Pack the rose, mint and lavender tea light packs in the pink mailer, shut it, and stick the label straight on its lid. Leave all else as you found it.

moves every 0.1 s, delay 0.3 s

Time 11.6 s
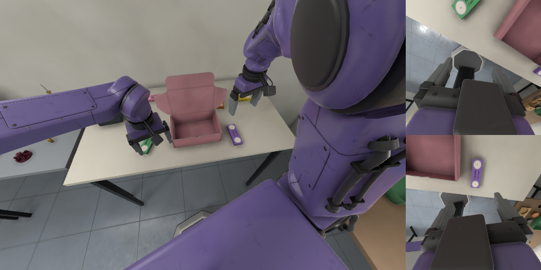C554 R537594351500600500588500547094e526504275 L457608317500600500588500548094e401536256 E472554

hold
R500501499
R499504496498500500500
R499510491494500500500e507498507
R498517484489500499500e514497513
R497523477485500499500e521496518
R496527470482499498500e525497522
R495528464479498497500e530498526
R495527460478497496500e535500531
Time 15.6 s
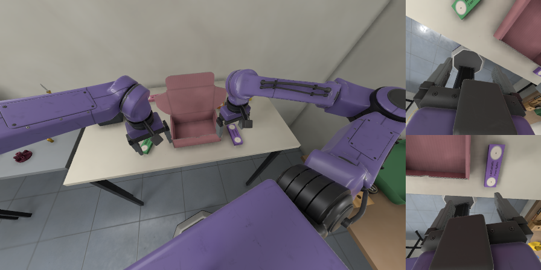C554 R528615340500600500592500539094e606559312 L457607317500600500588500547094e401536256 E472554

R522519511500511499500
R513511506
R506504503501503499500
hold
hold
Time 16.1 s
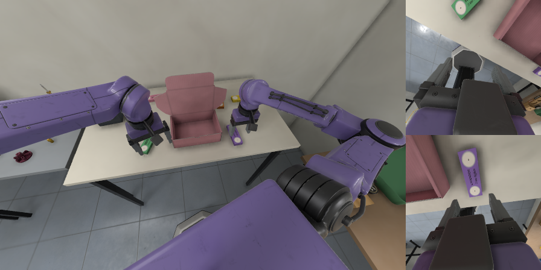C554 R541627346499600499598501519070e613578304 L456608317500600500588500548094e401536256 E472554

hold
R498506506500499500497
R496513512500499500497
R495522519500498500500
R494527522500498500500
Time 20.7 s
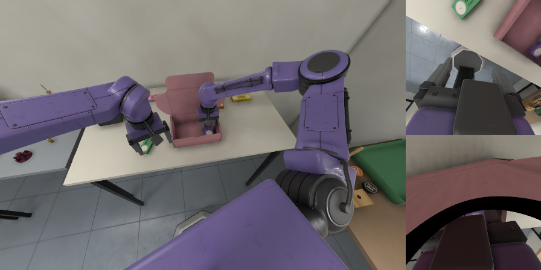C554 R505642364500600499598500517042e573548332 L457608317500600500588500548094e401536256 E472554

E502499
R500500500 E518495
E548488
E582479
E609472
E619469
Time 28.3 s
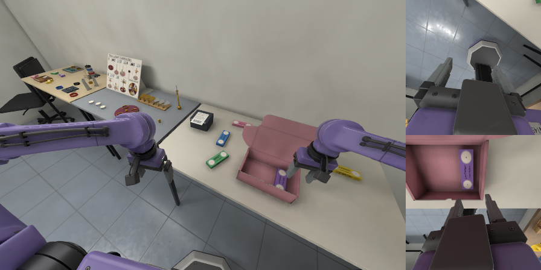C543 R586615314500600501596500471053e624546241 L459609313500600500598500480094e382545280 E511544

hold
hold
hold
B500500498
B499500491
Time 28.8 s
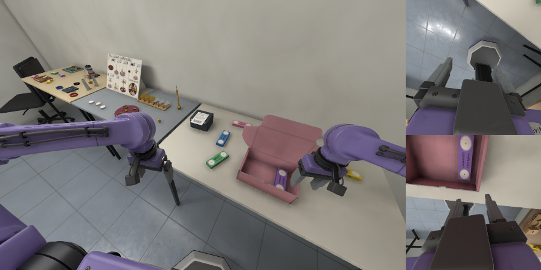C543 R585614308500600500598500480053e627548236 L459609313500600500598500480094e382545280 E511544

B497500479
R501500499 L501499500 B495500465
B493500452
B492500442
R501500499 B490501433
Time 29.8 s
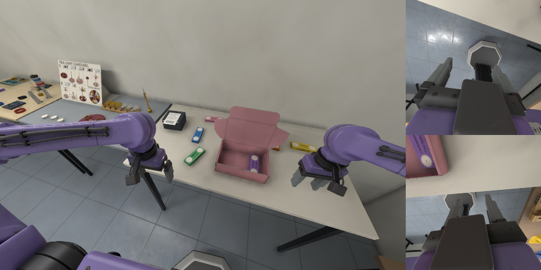C543 R586614308500600500598500480053e627549235 L459609313500600499598500480094e382545280 E511544

B489501426
R500499500 B490501433
B492501441
R499499501 L499500500 B493500452
B495500463
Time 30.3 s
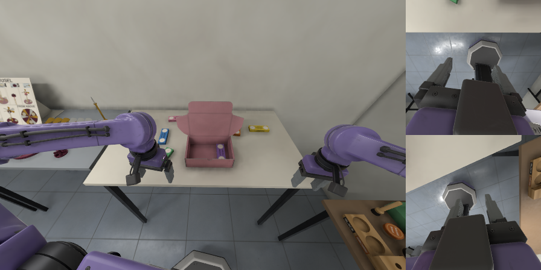C543 R585614308500600500598500480053e627549235 L459609313500600500598500480094e382545280 E511544

B496500476
R499500501 L498500500 B499500488
B506500494
B519500491
B534500482
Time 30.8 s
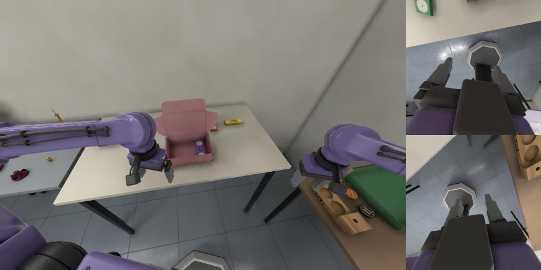C543 R585614308500600500598500480053e627549236 L459609313500600500598500480094e382545281 E511544

B547499474
B556499469
B560498468
L501500500 B560498469
B555499472
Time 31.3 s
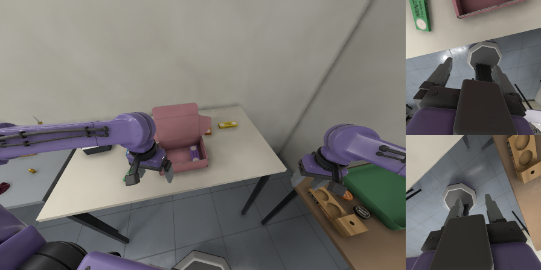C543 R586614308500600500598500480053e627549237 L459609313501600500598499480094e382545281 E511544

B545499478
B532499483
B516500490
R499498496
L498498496
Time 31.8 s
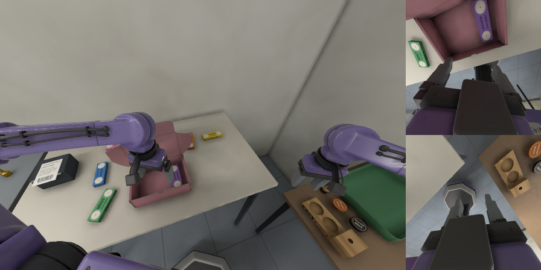C544 R585614308500600500598500480053e626548235 L459609312500600499598500480094e382545279 E511544

L498499497501500500500
hold
hold
hold
hold
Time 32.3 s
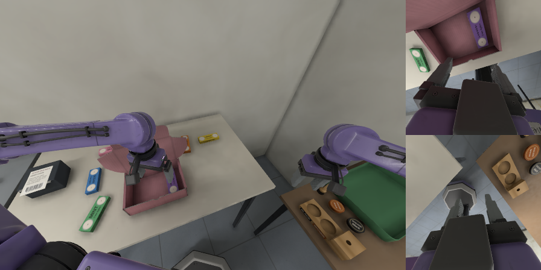C543 R585614308500600500598500480053e627549237 L459609313500600500598500480094e382545281 E511544

L487500499500503500476e488519495
L474500499500505500500e477538487
L456500500500508500500e468562476
L445500499500511500500e470574468
L438501499500512500500e476581461
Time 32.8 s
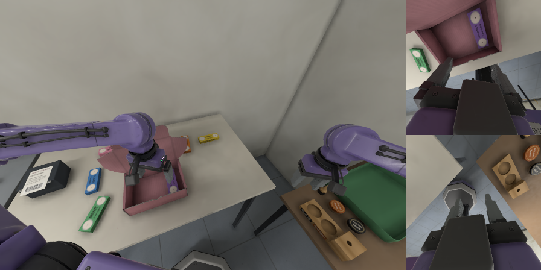C543 R585614308500600500598500480053e627548236 L458609313500600500598500479084e381547280 E511544

L437501498500513501500e486573459
L437501499500513501500e494558458
L436501500500513502500e498540458
L436501502500513502500e499523460
L436502504500513502500e500511464
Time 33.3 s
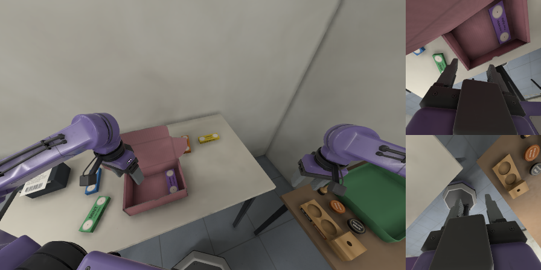C543 R585614308500600500598500480053e627549236 L434609312502600500593499464070e369579265 E511544

L438504511500514501500e500504474
L440507519500514501500e500499485
L446511529500515501500e499497499
L451514537500515501500e499493512
L459516545500515501500e499492524
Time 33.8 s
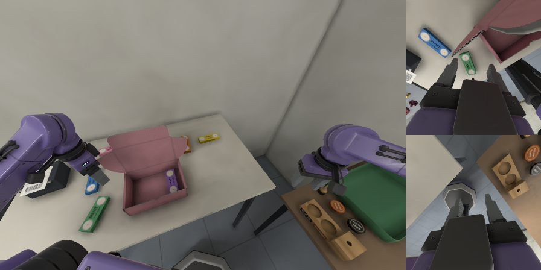C543 R585614308500600500598500480053e627549236 L406610314501600500584499445070e369592248 E511544

L466518551500514501500
L472519554501513501500
L475519556501513501500
L476519556502513501500
L476519556502513501500
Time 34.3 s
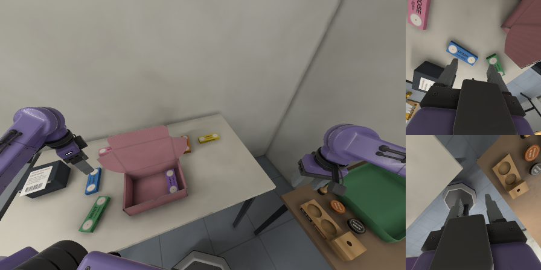C543 R585614308500600500598500480053e627548236 L385616330501600499569498427070e368588253 E511544

L475519556502512501500
L475518555502512501500
L479515549502511501500
L485512539502509501500
L491507524
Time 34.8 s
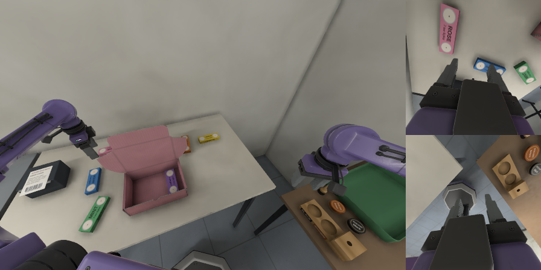C543 R585614308500600500598500480053e627548236 L374625355501600498553498415070e371571272 E511544

hold
hold
hold
hold
L504507504500500500497
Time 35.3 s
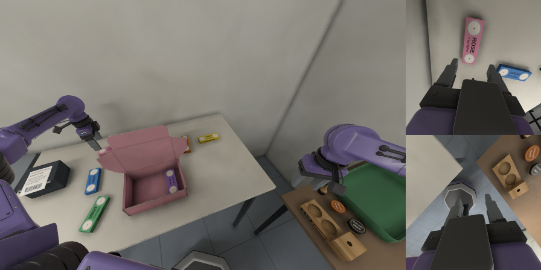C543 R585614308500600500598500480053e627548236 L367630370501600499543499410070e381563288 E511544

L508514507500500500497
L513523511
L514528512501499500500
L512531510
L508530506
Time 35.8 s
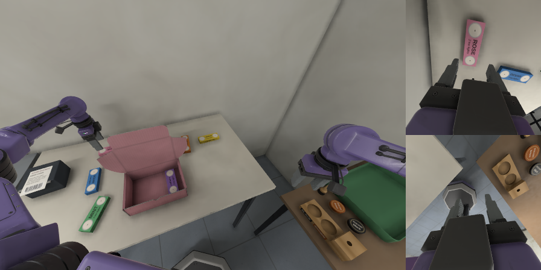C543 R585614308500600500598500480053e627548236 L369632372500600500543499410067e382564290 E511544

L503524503
L501517501
L500509500
hold
hold
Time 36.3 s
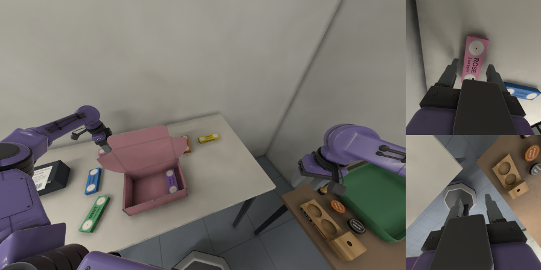C543 R585614308500600500598500480053e627548236 L373645375500600500544500410067e385567295 E511544

L500500500
hold
L500500500500500500473
hold
hold
hold
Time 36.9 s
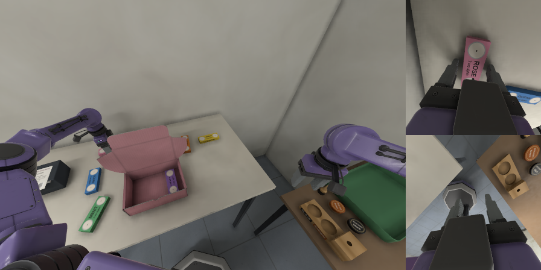C543 R585614308500600500598500480053e627548236 L373648375500600500543500410067e386567296 E511544

L500498500
L500488500500500500497
L500474500
L500458497500499500500
L501448491500497500500
L501446480500493500500e481487472
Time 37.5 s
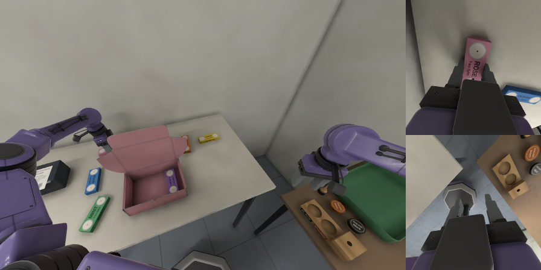C543 R585614308500600500598500480053e627548236 L373647375500600500544500410043e386567296 E511544

L501451468499489500500e475496461
L500461455499485500500e469513452
L501470448499483500500
L503476444499481500500
L505479444499481500500
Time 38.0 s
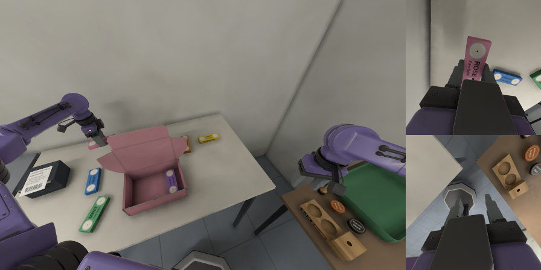C543 R585614308500600500598500480053e627548236 L373626369500600501550501413043e379561285 E511544

L508481443499480500500
L510483442499480500500e496543463
L512485442499479500500e497525460
L516488442498479500500e496506454
L521491443498480500500e497495452
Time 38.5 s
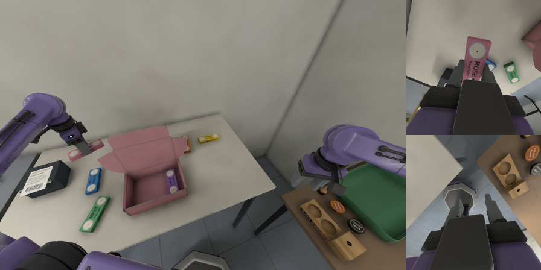C543 R585614308500600500598500480053e627549236 L375614345500600501573501431043e369582264 E511544

L527494445498480500500e499490452
L532497449499480499500e502486454
L537500454499479499500
L542504464498479499500
L546507475498478499500
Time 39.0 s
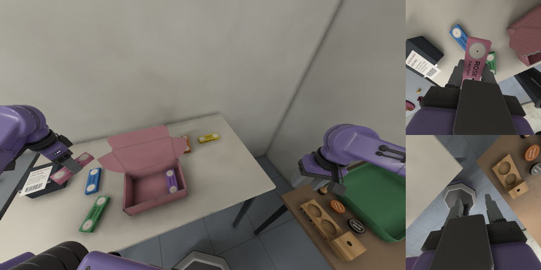C543 R585614308500600500598500480053e627548236 L383609319500600501591501458043e368588243 E511544

L549511488499478499500
L551513498499479500500
L553515508499479499500
L554516516499480499500e493489547
L555517522500480499500
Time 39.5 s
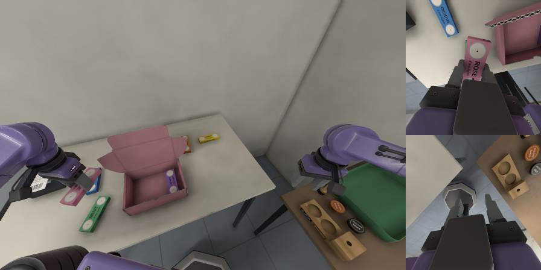C543 R585614308500600500598500480053e627548236 L402611305500600501599500490043e369583232 E511544

L553517524500481499500
L546514521500483499500
L536511516500487499500
L522507509500492499500
hold
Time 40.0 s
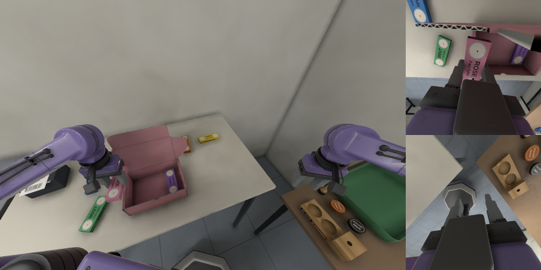C543 R585614308500600500598500480053e627548236 L426617311499600500598501521043e367577254 E511544

hold
L500500500501500500500
hold
hold
L499510501
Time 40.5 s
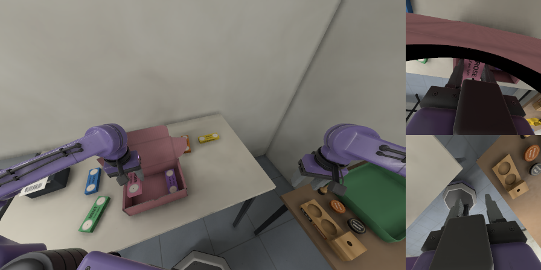C543 R585614308500600500598500480053e627548236 L435620316500600500594500533043e369575265 E511544

L498522501
L498538502
L498546502
L499549501
L500544500
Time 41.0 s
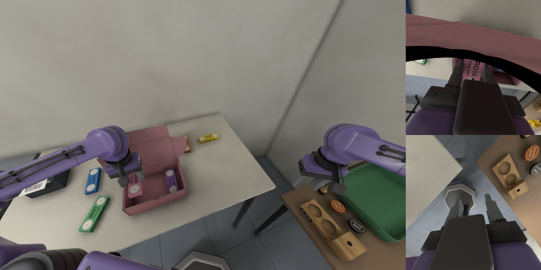C543 R585614308500600500598500480053e627548236 L435624316500600500594500533043e369575265 E511544

L500533500
L500522500
L500511500
hold
hold
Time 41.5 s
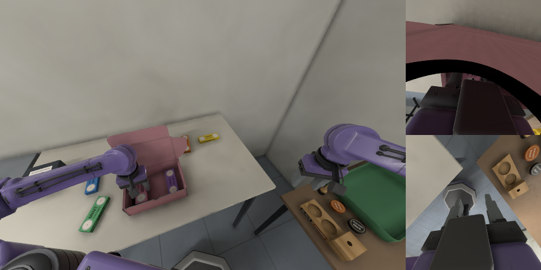C543 R585614308500600500598500480053e627548236 L435644317500600500594500533043e369577266 E511544

hold
L500500500500500500511
hold
hold
hold
L500495500
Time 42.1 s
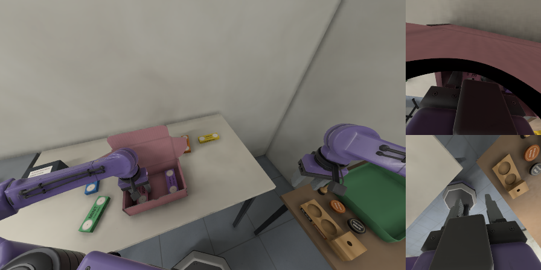C543 R585614308500600500598500480053e627548236 L435647317500600500594500533047e369577266 E511544

L500485500
L500473500
L500462500
L500455500
L500452500
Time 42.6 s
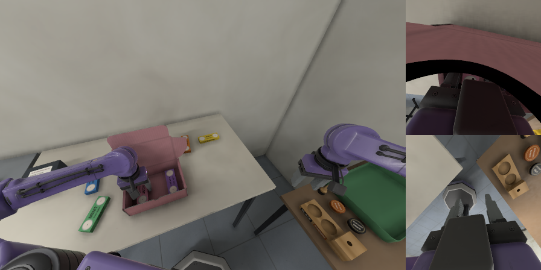C543 R585614308500600500598500480053e627548236 L435644317500600500594500533054e369577266 E511544

L500456500
L500464500
L500476500
L500488500
L500496500
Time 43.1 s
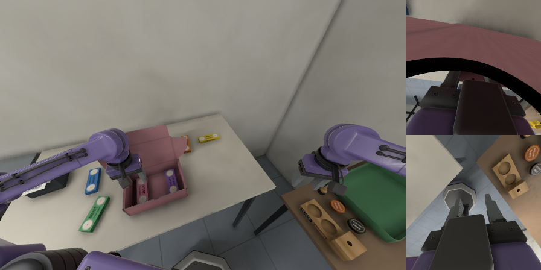C543 R585614308500600500598500480053e627548236 L435624317500600501594500533054e369576264 E511544

hold
hold
B499500503
B494500513
B487500529
R499499499 L498499498 B481499545
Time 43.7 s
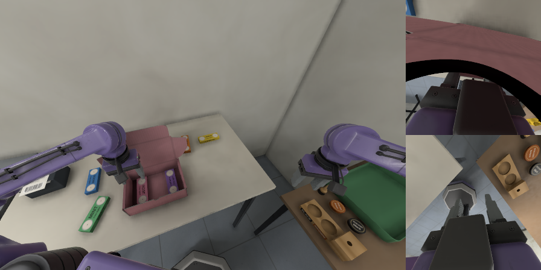C543 R585614308500600500598500480053e627548236 L435619317500600500594500533054e369575265 E511544

B476499559
R498499500 B471498569
R499500500 L499500499 B468498575
B467497580
R499499499 B467497579
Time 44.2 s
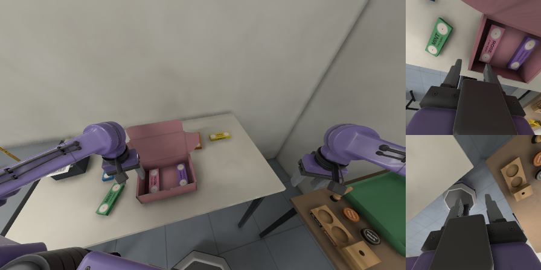C543 R585614308500600500598500480053e627548236 L434619316500600500594500533054e369575265 E511544

B467497576
B470498568
B474498559
R502501500 B480498547
L502500501 B486499532
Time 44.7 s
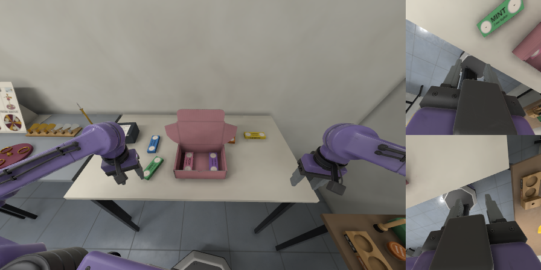C543 R585613308500600500598500480053e627548236 L434619316500600500594500533054e369575265 E511544

B493499515
R502501500 L503500502
hold
hold
hold
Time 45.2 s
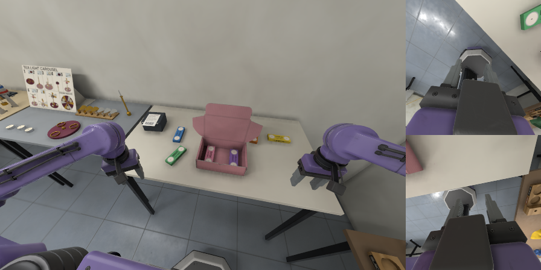C543 R585613308500600500598500480053e627548237 L435619317500600500594500533054e369575265 E511544

hold
hold
hold
L504501506501504500517 B500500500
L507503513502509500500
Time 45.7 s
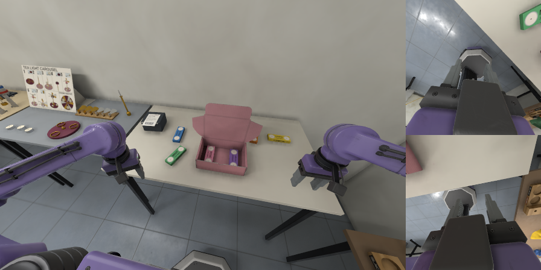C543 R585614308500600500598500480053e627548236 L435619317500600500594500533054e369575266 E511544

L512506522504514499500
L515507528505518499500
L518508531506520499500
L518508531507520499500
L518508531507520499500
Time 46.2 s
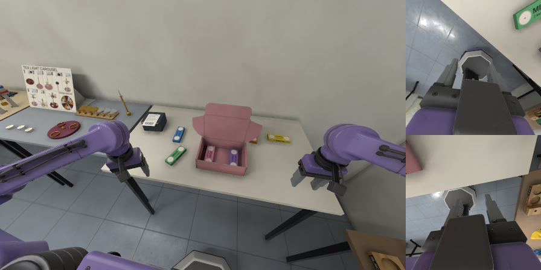C543 R585614308500600500598500480053e627548236 L437620321500600502597499524071e370574269 E511544

L518507532507521499500
L518507532506521499500
L518507532506521499500
L518507532507521499500
L518508532507521499500
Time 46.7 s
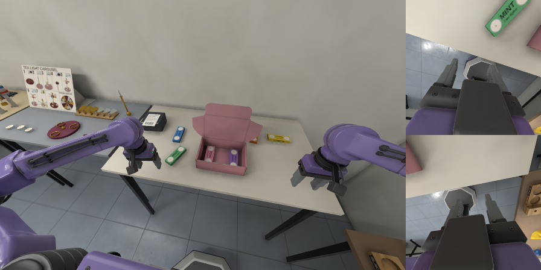C543 R585614308500600500598500480053e627548236 L445624335504599511600497493071e374573280 E511544

L518508531507520499500e511506518
L518507530507520499500
L516506526506517499500
L513504521505514499500
L507502512
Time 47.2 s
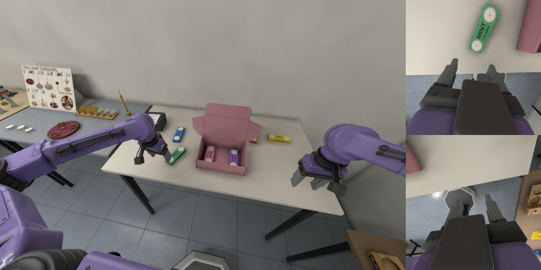C543 R585614308500600500598500480053e627548236 L453628349510598518592498460071e380573290 E511544

hold
hold
L500500500
hold
L501501501500501500497
